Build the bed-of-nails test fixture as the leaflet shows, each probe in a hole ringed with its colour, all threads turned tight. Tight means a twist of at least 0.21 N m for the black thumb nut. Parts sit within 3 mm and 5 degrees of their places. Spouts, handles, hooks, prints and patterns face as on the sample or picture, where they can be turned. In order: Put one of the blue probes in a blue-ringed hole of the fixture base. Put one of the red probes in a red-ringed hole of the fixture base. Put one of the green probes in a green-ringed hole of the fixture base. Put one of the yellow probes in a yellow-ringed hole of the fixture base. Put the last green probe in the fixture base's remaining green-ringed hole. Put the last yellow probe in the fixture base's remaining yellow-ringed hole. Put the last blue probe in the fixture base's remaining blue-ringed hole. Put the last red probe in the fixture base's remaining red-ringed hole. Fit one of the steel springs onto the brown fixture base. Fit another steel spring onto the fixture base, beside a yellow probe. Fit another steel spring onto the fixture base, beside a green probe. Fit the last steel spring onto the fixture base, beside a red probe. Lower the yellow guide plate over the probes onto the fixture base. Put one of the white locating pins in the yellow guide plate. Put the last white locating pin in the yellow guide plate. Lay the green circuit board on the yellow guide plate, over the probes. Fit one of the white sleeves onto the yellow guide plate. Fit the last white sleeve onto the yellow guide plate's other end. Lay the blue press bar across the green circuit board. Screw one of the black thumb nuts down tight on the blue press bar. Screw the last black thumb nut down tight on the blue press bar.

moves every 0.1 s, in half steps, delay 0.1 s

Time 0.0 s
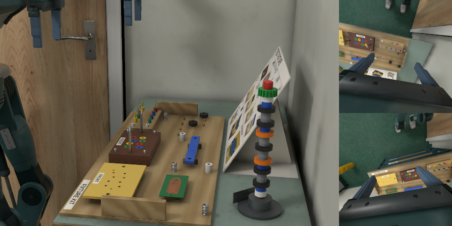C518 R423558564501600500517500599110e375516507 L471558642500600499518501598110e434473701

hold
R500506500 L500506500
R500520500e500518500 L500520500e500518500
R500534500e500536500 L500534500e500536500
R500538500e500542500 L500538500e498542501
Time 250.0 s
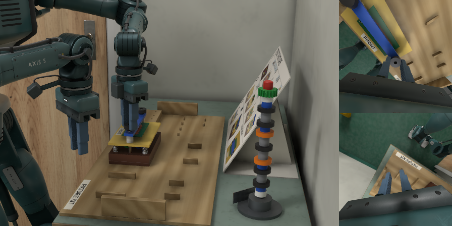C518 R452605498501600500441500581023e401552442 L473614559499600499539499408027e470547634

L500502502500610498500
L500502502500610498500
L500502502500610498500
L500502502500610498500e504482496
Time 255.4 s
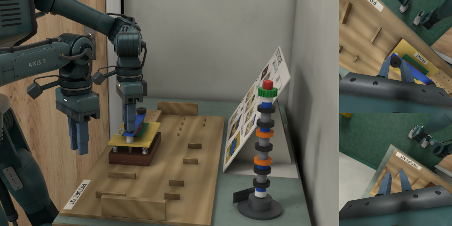C518 R452605498501600500441500581023e401552442 L473614559499600499492501600027e465563634

L500502502500608498500
L500502502500610500500e510474504
L500502502500610500500
L500502502500608500500
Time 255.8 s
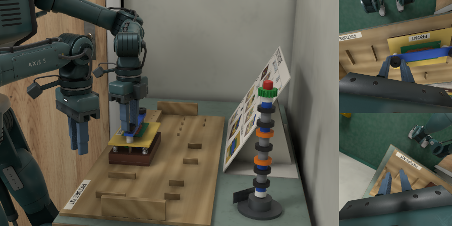C518 R452605498501600500441500581023e401552442 L473614559500600499575501566027e467558635

L500502502500608500500
L500502502500608498500e508476500
L500502502500608498500
L500502502500610498500
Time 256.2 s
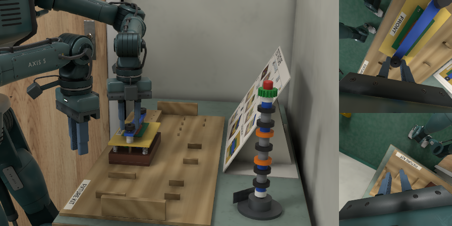C518 R452605498501600500441500581023e401552442 L473614559499600499600501499027e469553635

L500502502500608498500
L500502502500610498500
L500502502500610498500
L502502502500610498500e506478500
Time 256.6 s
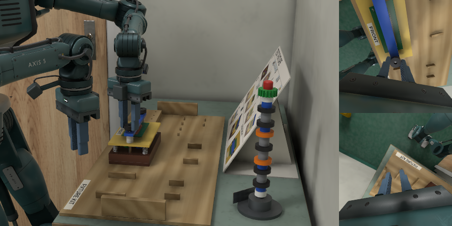C518 R452605498501600500441500581023e401552442 L473614559499600499567500425027e470550634

L502502502500608498500
L502502502500608498500
L502502502500610498500
L502502502498608498500
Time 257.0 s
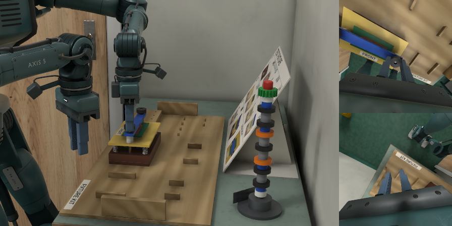C518 R452605498501600500441500581023e401552442 L473614559500600500490500400027e471546633

L502502502498610500500
L502502502500610500500e504480496
L502502502500604500500
L502502502500580500500
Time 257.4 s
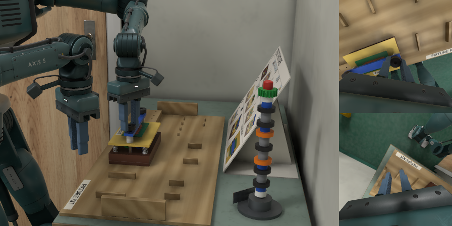C518 R452605498501600500441500581023e401552442 L473614559500600499421499439027e472542633

L502502502500550500510
L502502502500528500509
L500500500498514500500
hold
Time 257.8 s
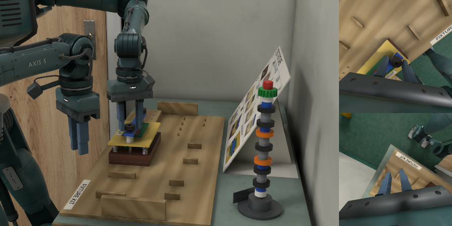C518 R452605498500600500441500581023e401552442 L473615560499600499408499462036e472542633

hold
hold
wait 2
L500500500502454500500
L500500500502408500500
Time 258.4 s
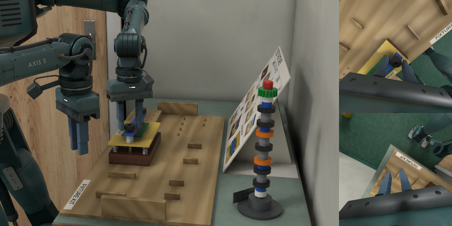C518 R452605498501600500441500581023e401552442 L473615559500600500414499450036e471543633

L500500500500392500500
L500500500500392500500e498508504
L500500500500392500500
L500500500500390500500
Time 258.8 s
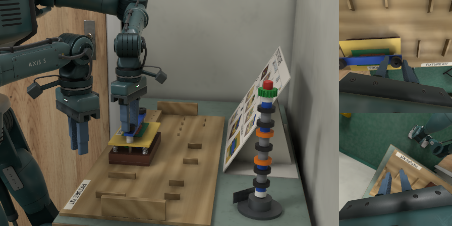C518 R452605498501600500441500581023e401552442 L473615559500600499478499402036e471545634

L500500500500390500500
L500500500500392500500
L500502500500392500500e498508502
L500500500500392500500
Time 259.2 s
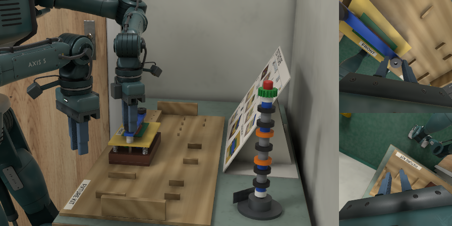C518 R452605498501600500441500581023e401552442 L473615559500600499558499418036e470549634

L500500500500390500500
L500500500500390502500
L500500500500390502500
L500500500500392500500
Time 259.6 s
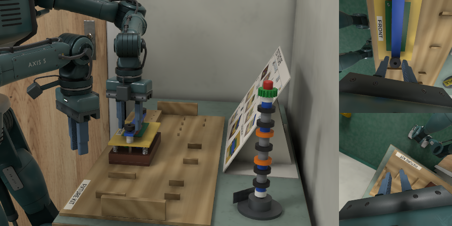C518 R452605498501600500441500581023e401552442 L473615559499600499599500487036e469553635

L500500500500392500500
L498500500500390500500e496512500
L500500500500392500500
L500500498500392500500
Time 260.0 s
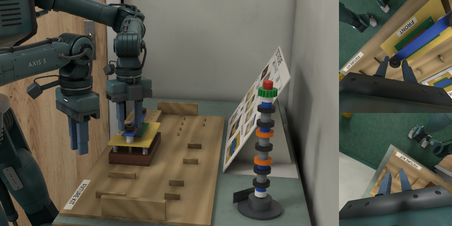C518 R452605498501600500441500581023e401552442 L473615559500600499569501572036e468556635

L500500500500392502500
L500500500500390500500
L500500500500390500500
L500500498500392500500e490522500
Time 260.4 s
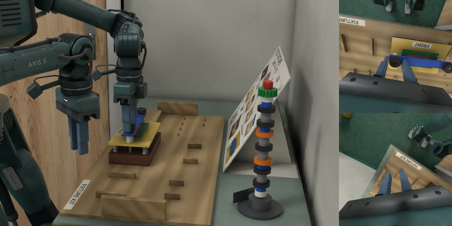C518 R452605498501600500441500581023e401552442 L473614559500600499503501600036e465562635

L500500500500392500500
L500500500500390500500
L500500500500392500500e488524496
L500500500500396500500
